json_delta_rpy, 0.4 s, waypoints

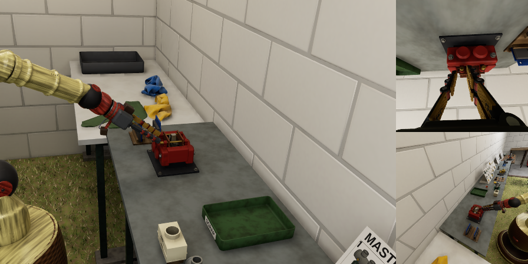R 471 -298 133, 51 -62 -60, 78 63 1, 26. Base. Camera -655 -839 757, 86 29 -43, 35 -93 7

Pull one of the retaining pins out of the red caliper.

{"arm": {"position": {"x": 11.6, "y": -13.2, "z": -13.4}, "grip": 0.00}, "base": {"forward": -0.1, "left": 0.2, "turn_left": 0.0}}
